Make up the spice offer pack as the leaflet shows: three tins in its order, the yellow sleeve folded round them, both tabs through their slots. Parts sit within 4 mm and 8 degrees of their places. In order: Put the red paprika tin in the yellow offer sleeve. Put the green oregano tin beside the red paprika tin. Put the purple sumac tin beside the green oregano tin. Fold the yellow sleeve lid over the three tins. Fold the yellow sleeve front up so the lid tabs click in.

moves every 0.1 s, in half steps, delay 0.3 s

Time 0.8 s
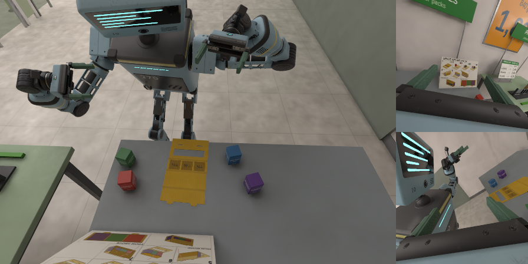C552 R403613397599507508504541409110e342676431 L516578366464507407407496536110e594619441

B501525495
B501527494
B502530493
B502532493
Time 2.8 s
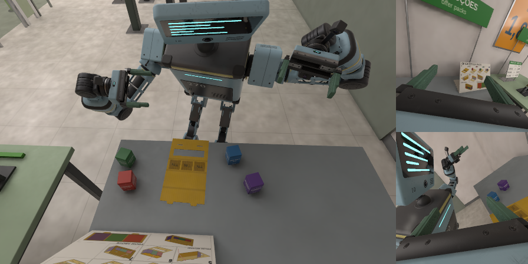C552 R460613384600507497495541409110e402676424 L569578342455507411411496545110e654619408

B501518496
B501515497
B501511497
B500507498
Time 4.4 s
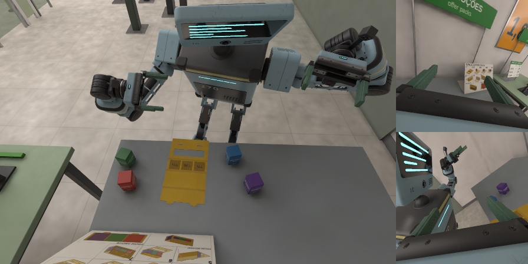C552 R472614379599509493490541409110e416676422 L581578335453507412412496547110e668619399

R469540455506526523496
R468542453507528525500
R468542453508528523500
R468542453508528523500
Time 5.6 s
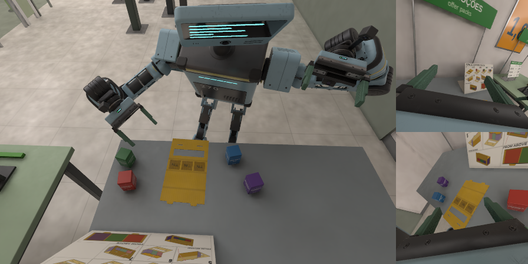C552 R452640351565557450426533441095e404666429 L581578335453507412412496547110e668619399

R465540456507528525496
R463538458509528525500
R464538460508526523500
R465536462506526521500
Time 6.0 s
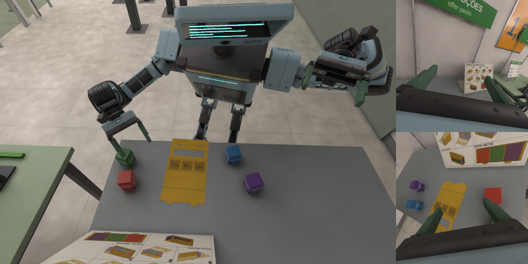C552 R444648342542570442411520459091e403663428 L581578335453507412412496547110e668619400

R468534465506524521497
R476524473504518515500
R485516483503512510500
R492508492502506506500
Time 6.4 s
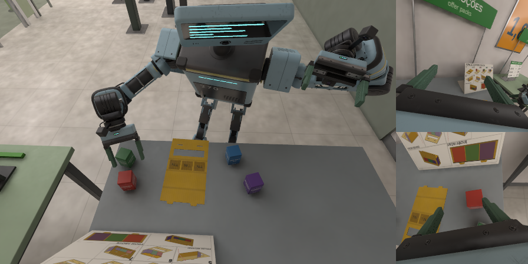C552 R436657333518578440402506479088e404660424 L581578335453507412412496547110e668619400

hold
hold
hold
R499512496
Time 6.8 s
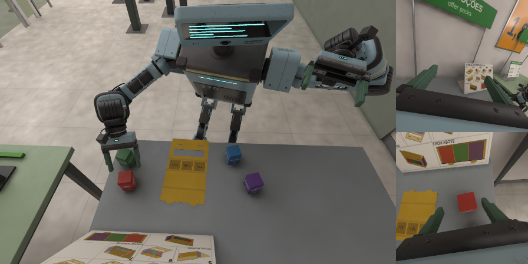C552 R433660330508580441401500486088e405659421 L581578335453507412412496547110e668619400

R495526489500500500496
R491542482
R492552477499500498495
R494552477
R496542478
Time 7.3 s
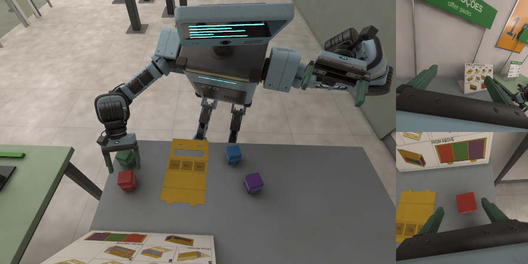C552 R433662329508581441401500486084e406660422 L581578335453507412412496547110e668619399

R500528484
R501516489
R500508494
R499502498500502500497
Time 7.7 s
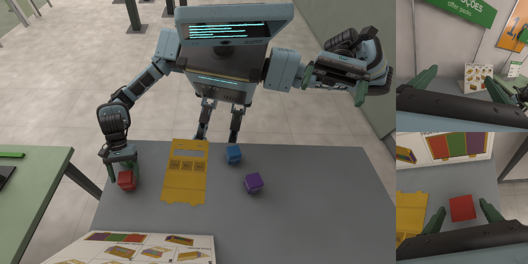C552 R431673324509580441401501486079e407664422 L581578335453507412412496547110e668619399

R500500500
hold
hold
hold
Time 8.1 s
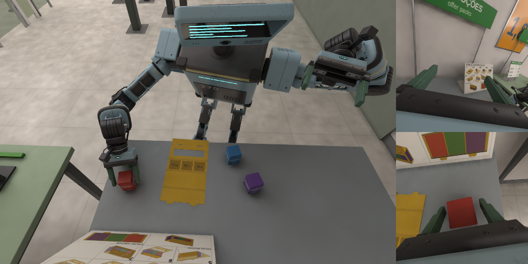C552 R431675323508580441401500486076e408665422 L581578335453507412412496547110e668619400

R500500500500500500460
R500500500500500500460
R500500500500500500460
R500500500500500500460
R500500500500500500490
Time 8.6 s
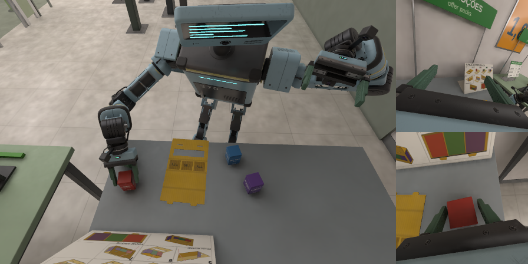C552 R431675323508580441401500487062e408665422 L581578335453507412412496547110e668619399

R500500500500500500490
R502496499500498500490
R502488501
R511478503500494500500
R524474506500488500500
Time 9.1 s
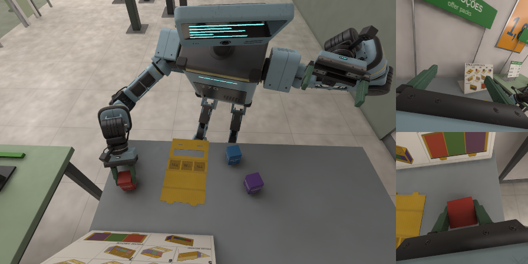C552 R431675323508580441401500487050e408665422 L581578335453507412412496547110e668619399

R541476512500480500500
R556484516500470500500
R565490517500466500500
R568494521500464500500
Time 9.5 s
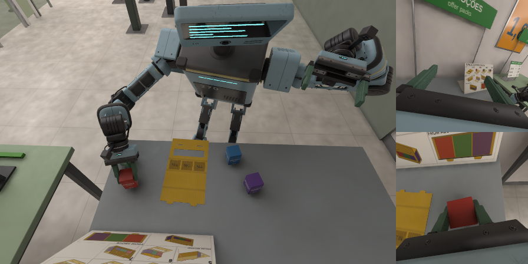C552 R435671324512581442402500480050e408663420 L581578335453507412412496547110e668619399

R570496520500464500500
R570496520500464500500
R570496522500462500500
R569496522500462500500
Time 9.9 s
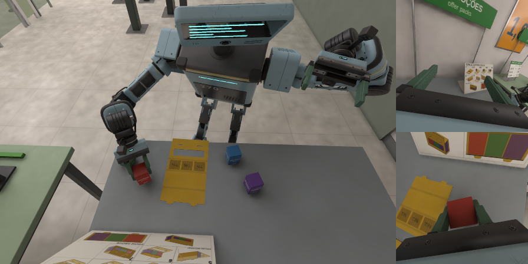C552 R449669328526580447410500456050e409663419 L581578335453507412412496547110e668619400

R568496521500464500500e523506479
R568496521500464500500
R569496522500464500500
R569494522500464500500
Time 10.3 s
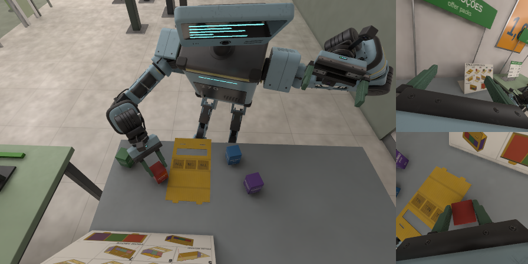C552 R464668332540580456426500433049e412664415 L581578335453507412412496547110e668619399

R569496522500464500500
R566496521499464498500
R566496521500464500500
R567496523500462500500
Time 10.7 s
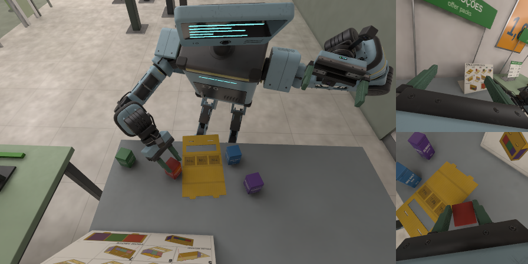C552 R479667337550581468447500415049e417664410 L581578335453507412412496547110e668619399

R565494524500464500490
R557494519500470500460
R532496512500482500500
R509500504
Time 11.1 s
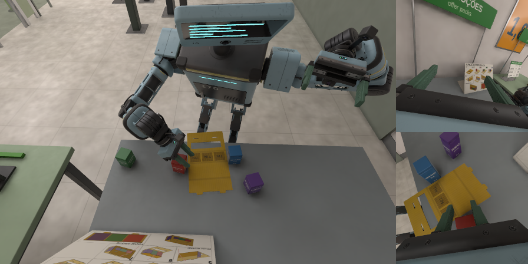C552 R494666342557580483473500404040e424663404 L581578335453507412412496547110e668619399

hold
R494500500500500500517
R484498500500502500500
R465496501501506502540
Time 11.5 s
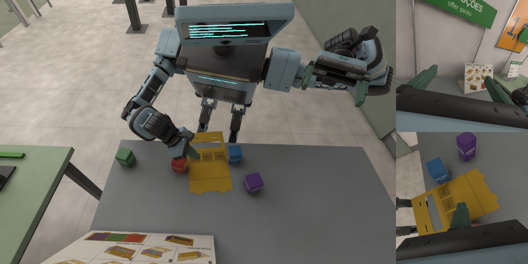C552 R500665344559580490483500401000e428662401 L581578335453507412412496547110e668619399

R443494503501508502530
R427492506501510502540
R422492505501512504531
R428492503501510504528
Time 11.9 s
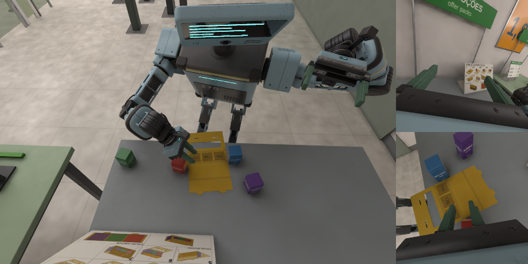C552 R495665344558581488481500402038e426662402 L581578335453507412412496547110e668619399

R449492502501508502500
R469496502
R486500502
hold
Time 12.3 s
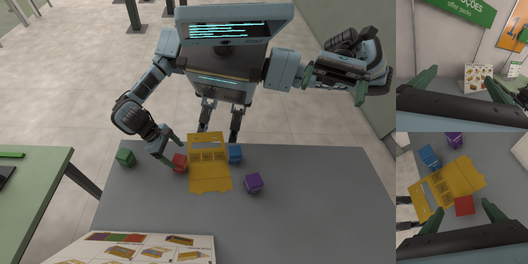C552 R479663345555582484473500404088e417660408 L581578335453507412412496547110e668619399

hold
R508510498
R513520496502502501496
R521534494
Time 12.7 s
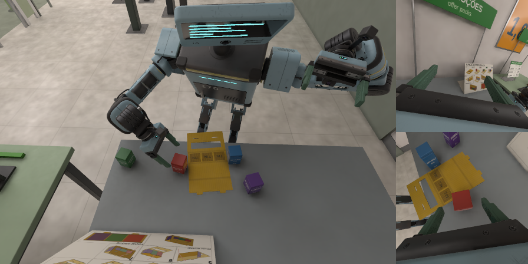C552 R476663345555582484472500404088e415660410 L581578335453507412412496547110e668619399

R525542491500500500495
R525542491
R521534492
R515524496
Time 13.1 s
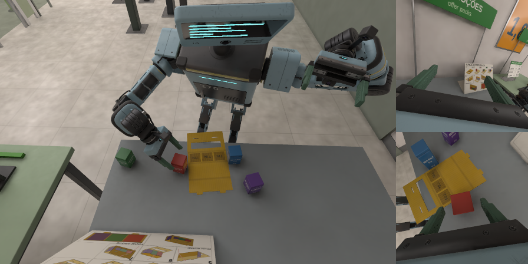C552 R479668344554583484471501404079e416662410 L581578335453507412412496547110e668619399

R510516497500502500500
R506506498
R502502499500500500497
hold
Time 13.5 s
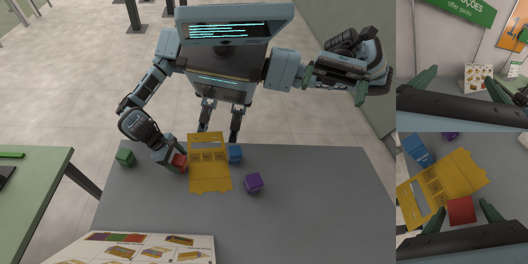C552 R483675343554583484472500404079e419665410 L581578335453507412412496547110e668619399

hold
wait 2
R500498500500500500460
R500500500500500500460
R500500500500500500460
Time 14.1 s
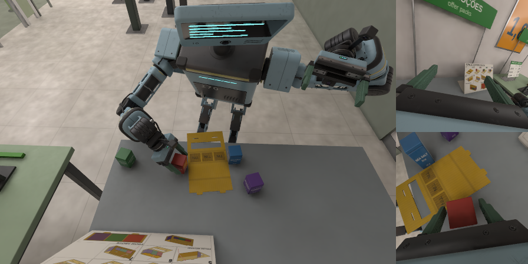C552 R484675343554583484471500404076e419666410 L581578335453507412412496547110e668619399

R500500500500500500460
R500500500500500500490
R500500500500500500490
R500496500500500500490
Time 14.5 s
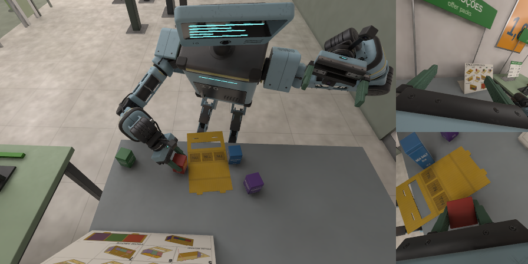C552 R484675343554583484471500404050e419666410 L581578335453507412412496547110e668619399

R500486500
R500472500
R500460500
R500458500
R501468502
R501480502
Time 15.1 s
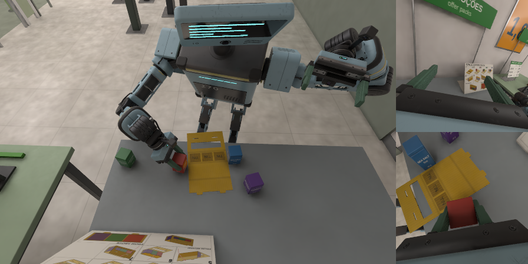C552 R484672343554583484471500404050e419664409 L581578335453507412412496547110e668619399

R500492500
hold
hold
hold
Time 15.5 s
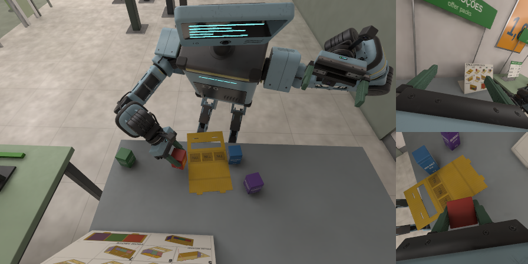C552 R484665343554583484471500404050e419661407 L581578335453507412412496547110e668619399

R512500505500498500500
R527500509500494500500
R549500518500488500500
R567500523500484500500e533510478
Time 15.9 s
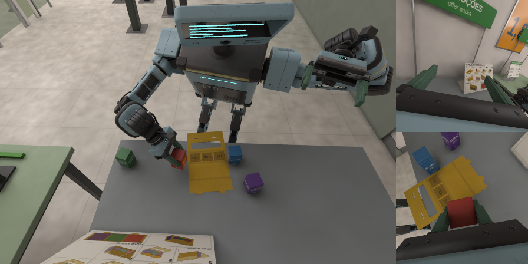C552 R484665343554583484471500404050e419661407 L581578335453507412412496547110e668619399

R580498527500480500500
R588500532500478500500
R590500533499478498500
R590500531499478498500
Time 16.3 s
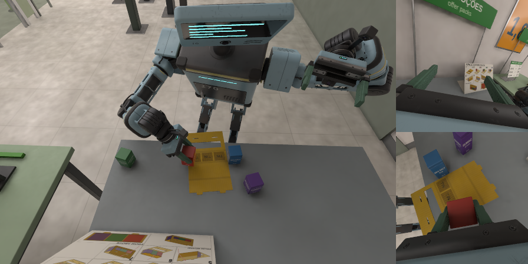C552 R496665347555583489481500402050e424662404 L581578335453507412412496547110e668619399

R583498529500480500500
R573498525500482500500
R553500520500486500500
R535500513500490500500
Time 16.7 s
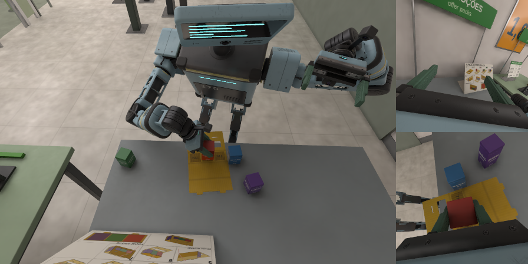C552 R515665354557582499497500400050e434663398 L581578335453507412412496547110e668619400

R516498506
hold
hold
hold
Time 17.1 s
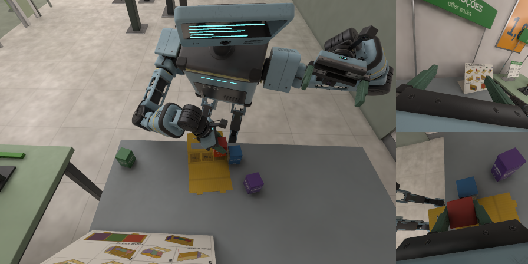C552 R526665358556583504507500400050e442662394 L581578335453507412412496547110e668619400

R500508500
R499516498
R499524498498500501500
R499530498498502501500
R499532498
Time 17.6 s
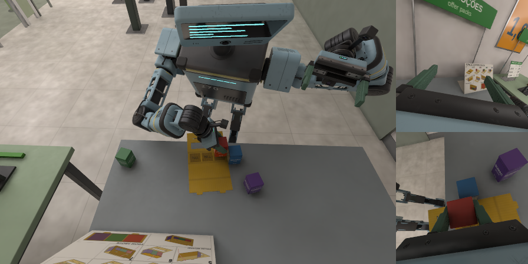C552 R526666358556583504507500400050e443662394 L581578335453507412412496547110e668619399

R500528500
R500520500
R500510500
hold
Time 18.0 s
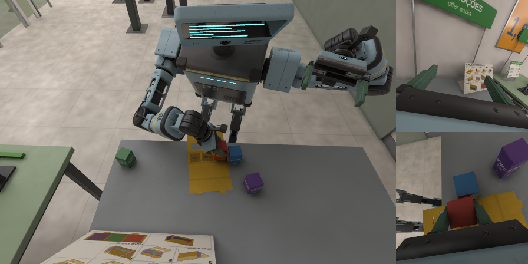C552 R526673357556583503506499400050e442665395 L581578335453507412412496547110e668619399

R500502500
hold
hold
R500502500501500502523
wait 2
